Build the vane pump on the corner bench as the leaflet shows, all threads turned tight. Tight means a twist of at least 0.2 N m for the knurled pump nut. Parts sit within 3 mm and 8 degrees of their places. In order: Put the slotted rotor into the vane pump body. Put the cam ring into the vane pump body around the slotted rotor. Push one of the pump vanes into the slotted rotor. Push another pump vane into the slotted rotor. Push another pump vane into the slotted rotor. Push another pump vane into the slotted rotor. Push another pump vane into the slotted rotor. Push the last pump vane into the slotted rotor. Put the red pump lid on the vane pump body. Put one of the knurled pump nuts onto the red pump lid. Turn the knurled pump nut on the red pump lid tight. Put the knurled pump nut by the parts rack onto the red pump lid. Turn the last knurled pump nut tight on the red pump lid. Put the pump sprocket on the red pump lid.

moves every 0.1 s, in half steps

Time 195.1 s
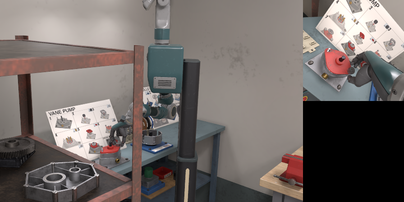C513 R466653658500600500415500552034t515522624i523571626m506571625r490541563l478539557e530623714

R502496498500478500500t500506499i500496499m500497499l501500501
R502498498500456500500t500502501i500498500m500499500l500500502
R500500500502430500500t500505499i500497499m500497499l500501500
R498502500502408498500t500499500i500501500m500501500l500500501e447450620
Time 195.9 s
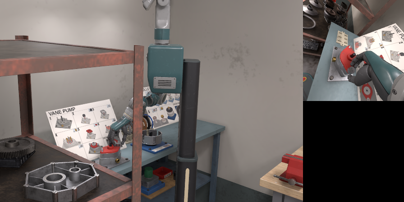C513 R466653657500600501408500461029t515525624i523569625m506569625r490540566l478539560e513605748

R500500498500396498500
R500500498498398498500
R502500496498398498500
R504500490500398498500
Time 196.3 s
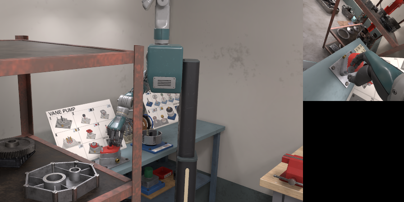C513 R466653658499600500469500405029t515525624i523569625m506568625r490540566l478539560e494590758

R500498492502400498500m501503501
R500498496500400498500m501501500
R502500498500398498500
R502500496502396498500m500499500
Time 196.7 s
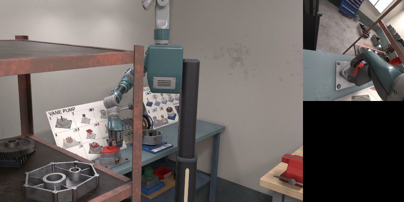C513 R466654657499600500540501408030t515525624i523569625m507570625r490540566l478539560e474582753

R504500494502394498500
R504500496502394498500
R504498496502410498500
R504498498502432498500
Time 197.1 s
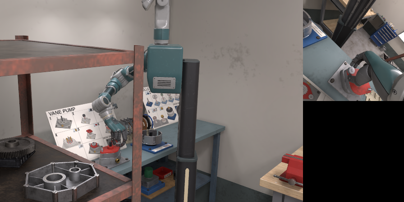C513 R466653656499600500590501457030t515525624i523569625m507569625r490540566l478539560e459582740

R504500498502460498500
hold
hold
hold
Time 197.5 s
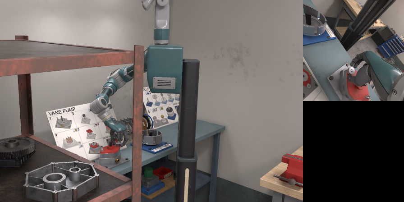C513 R466654657500600500596500474030t515525624i523569625m507569625r490540566l478539560e456583736

hold
hold
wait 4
R502498498t500504500i500496500m500496500
R500498498t500505500m500495500
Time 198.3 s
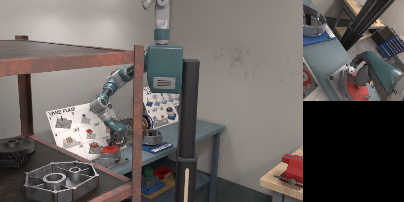C513 R466653656500600500596500473026t515526624i524567625m507567625r490540566l478539560e456583736

Ri500495500m500495500
Rt500499500i500495500m500495500
Ri500495500m500495500
R502500498500504502500i500499500m500495500
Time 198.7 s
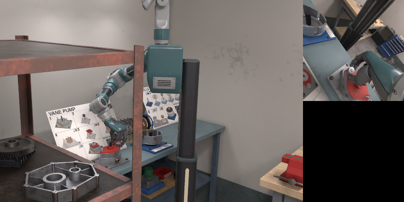C513 R466653656500600500596500473021t515526624i524563626m507561626r490540566l478539560e456583736

R500500498500532502500i500501500m500495500e518494528
R500500500500562500500t500506499i500496499m500498499
R500500502498578500500t501517495i499490497m499493496r500501498l501500498
R500500500498582502500t503526491i498486495m499488493r500500497l501500497
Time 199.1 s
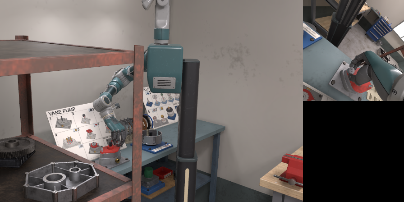C513 R466653656500600500581500441018t514528624i524562625m506560625r490540565l479539560e462582744

R500500500500584502500t505527490i497486495m499487493
R500500500500584500500i497486495m499486494r500500497l501500497
R500498500498582502500t510525491r500500497
R500498500498582502500t513525491i497486495l501500498
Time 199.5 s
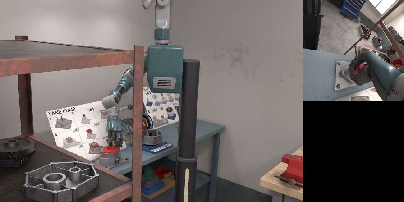C513 R465653656500600500527500404012t508532623i524561625m505558625r490540561l479539555e475582754

R504500502500582500500i497484494m500488494r500500497l500500498
R506500502500582500500
R510500502500582502500t515522492i496483494m500492496r500501497l500500498
R514500500500582502500i496482493m500498499l500501498
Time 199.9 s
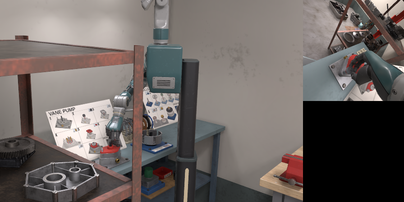C513 R464654657500600500476500403005t508536622i525562625m505551621r490540559l479539554e490587758

R514500500500582500500t516519492i495481492r500501498
R516500496500582500500t510521492i497482494m500494498r500501499
R518500494500582500500
R518498494500580500500t510518493m500493497r500501499l500501499
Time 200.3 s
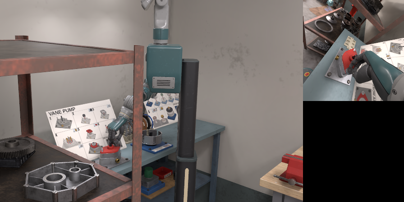C513 R464653658499600500421499439000t508545619i525559625m505554624r490541557l478540552e506599754

R518500496500566500500t510515494i496483494m500489495e556552455
R518500496500548498500r499501499l500501499e538538464
R516500496500528498500t511513495i496484494r499502499e522520478
Rt511513495m498486494
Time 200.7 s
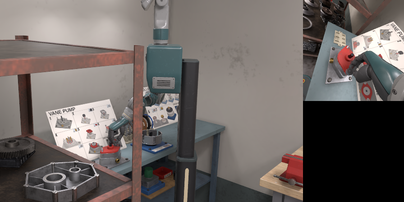C513 R464653658499600500406499465000t507547619i525557625m507555624r490543556l478542551e515607746

Rt511514495i496484494
hold
Ri496484494
Rt510505498i499490496m500492496r500499502l500499501
Rt508489503i500503499m501505499r500497506l500499503
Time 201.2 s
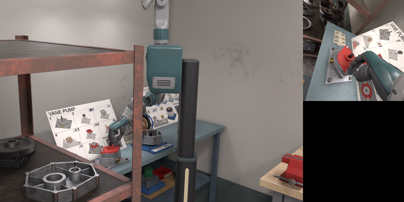C513 R464653658499600500406499465000t506547619i525558626m505556625r490543557l478541551e515607746

Rt506478505i501512500m501514500r500498509l501497506
Rt506474505i500513499m501513500r500499507l501498507
Rt507470506i499511500r500500504l501499505
Rt511472505i499504500r500500502
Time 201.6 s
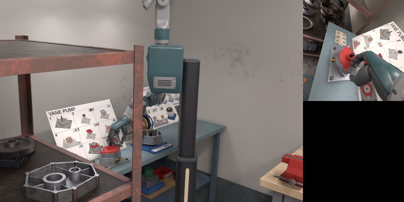C513 R466653658500600500406500465032t512523624i524571625m507569625r490541565l479539559e515607746

Rt509487501l500500501
Rt503501500i500499500
R500500498t499507500
hold
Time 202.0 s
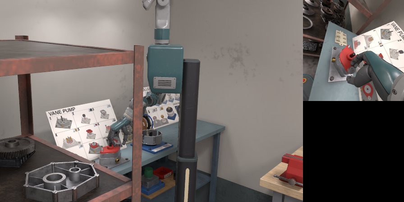C513 R466653657500600500406500465035t516520625i524571625m507570625r490541566l478539559e515607746

Rt498504500
R502498498
R502488498
R500476498500498500500t500499500i500502500m500502500
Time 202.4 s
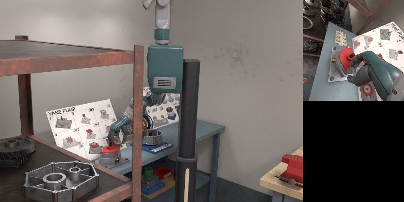C513 R466653657500600500406500465032t515523624i524571625m507570625r490541566l478539559e515607746

R490464498500490500500
R478456500498482500500
R464456504498474500500t500499500
R456458506496468498500
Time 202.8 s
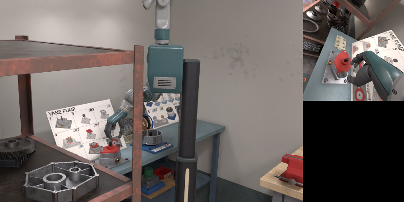C513 R461644658500600499411499454035t515522624i524572625m507572625r490541566l478539559e509604749

R454456508496464498500
R454454512496464498500
R456454516496464500500
R458452520496464500500
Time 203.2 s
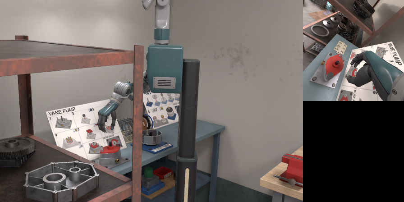C513 R450634661501600496429498430036t515521624i524572625m507572625r490541566l478539559e497592757

R460450526496464500500
R464450532496464500500
R470450538496464500500
R474448546496464500500
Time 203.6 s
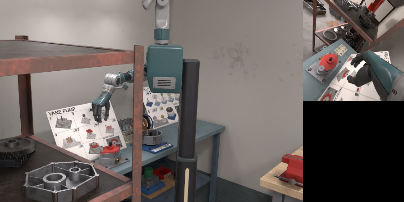C513 R443624669502600494450496413036t515521624i524573625m507572625r490541566l478539559e492577765

R482450554496464502500
R491452560496464502500
R503456566498464502500
R509458570498464502500
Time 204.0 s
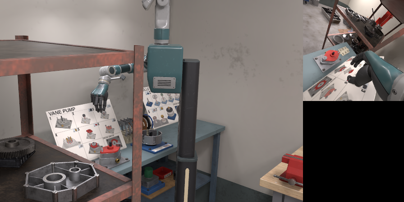C513 R441614683502600493474493404036t515521624i524573625m507572625r490541566l478539559e496563771

R517462574498464502500
R521464572496464504500
R523470566496468504500
R521476556498474502500
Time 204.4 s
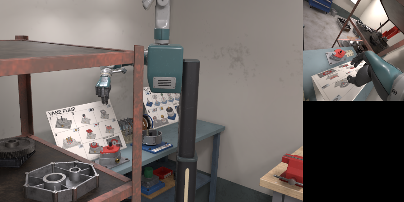C513 R445607698501599490498490401036t515521624i524573625m507572625r490541566l478539559e506552775

R516482544500480502500
R512486532500486502500
R510490520500490502500
R506494510
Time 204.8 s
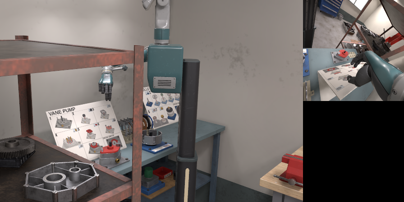C513 R447605705500599490508490401036t515521624i524573625m507572625r490541566l478539559e510547776

R504498502
hold
R502498498
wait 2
B502502507
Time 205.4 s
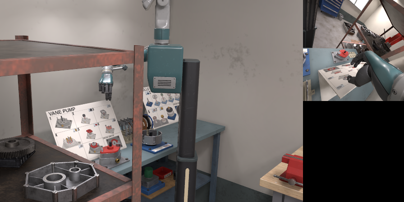C513 R447605705501599490508490401036t515521624i524573625m507572625r490541566l478539559e510547776

B506504519
B511507535
B515510548
R496502494 B518513559
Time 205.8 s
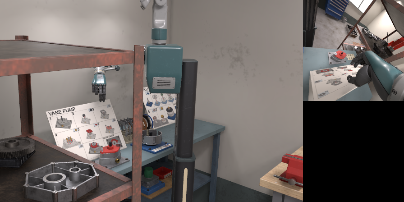C513 R439604696501599490516490402036t515521624i524573625m507572625r490541566l478539559e495547771

B520515568
B522516574
B523517577
B523517576
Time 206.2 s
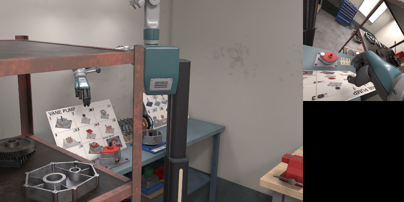C513 R422605668504599490536490407036t515521624i524573625m507572625r490541566l478539559e461547754

B521516574
B520515569
B518513561
B515511550
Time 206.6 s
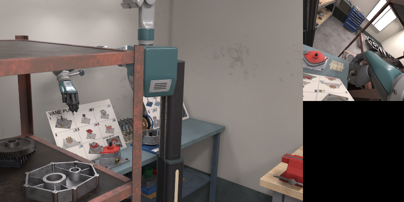C513 R412605640505599491555490417036t515521624i524573625m507572625r490541566l478539559e433547732

B511508538
B507505524
B503502510
hold
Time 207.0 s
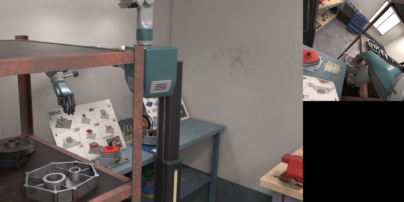C513 R410605628506599492561490421036t515521624i524573625m507572625r490541566l478539559e424546722

hold
hold
hold
hold
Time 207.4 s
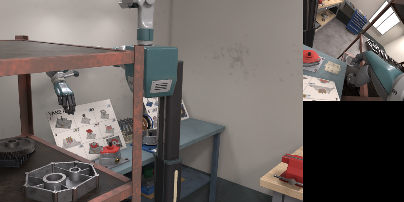C513 R410605629506599492561490421036t515521624i524573625m507572625r490541566l478539559e424547722

hold
hold
hold
hold
R500500498
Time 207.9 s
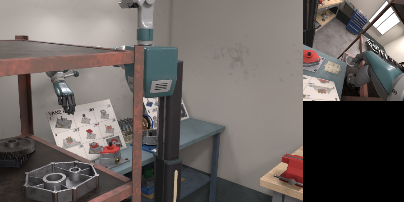C513 R410605629506599492561490421036t515521624i524573625m507572625r490541566l478539559e423547722

R492500498498498500500
R486500500498496500500
R480502502498494500500
R474502502496494502500e490500494
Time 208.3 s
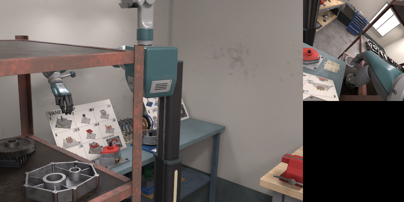C513 R406605629507599490563488423036t515521624i524573625m507572625r490541566l478539559e422549721

R468502500494492502500e486496490
R464500500494492502500e486496490
R462500502496490502500e482498486
R460498504496488504500e482498484
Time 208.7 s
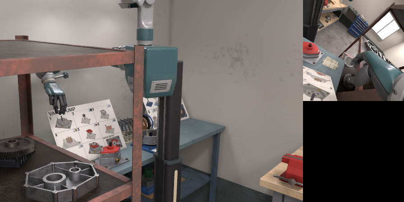C513 R397606629506599487568487428036t515521624i524573625m507572625r490541566l478539559e419548718

R458496504494488504500e482498484
R458494504494488504500e482490486
R458490506496488506500e482488484
R460486506496490506500e482488484
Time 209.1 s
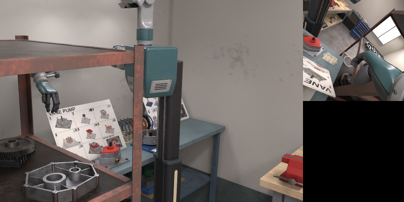C513 R388604630504599484575486435036t515521624i524573625m507572625r490541566l478539559e415547715

R462488508496490506500e484486486
R466486508496492506500e486484488
R472486508498494504500e490488490
R480488508498496504500e490488494
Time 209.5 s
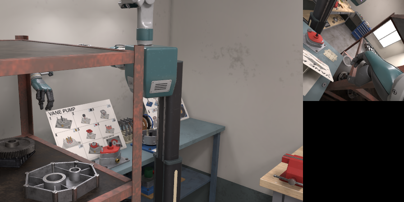C513 R380602632502598481579487440036t515521624i524573625m507572625r490541566l478539559e412544712

R486492506500496504500
R494492502
R500496500
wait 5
R504498500
hold
hold
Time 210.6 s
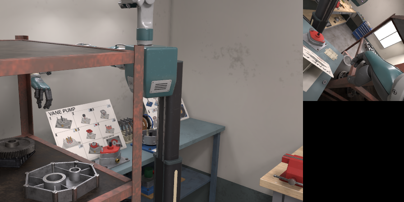C513 R378601633501598481580488441036t515521624i524573625m507572625r490541566l478539559e412542711

hold
R500512496
R498528492
R492552488
R488570486
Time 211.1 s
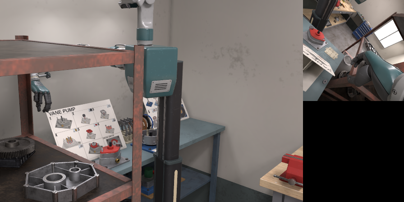C513 R377606632501598481580488441036t515521624i524573625m507572625r490541566l478539559e410544709

R490580486498500502500
R494580490e482514476
R498580496e484516476
R500578498
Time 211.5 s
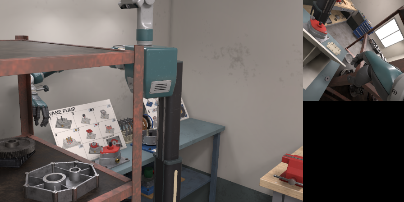C513 R375621630501598480580487441036t515521624i524573625m507572625r490541566l478539559e406547704

R504578500
R502578500
R502578500502500502500
R502578500
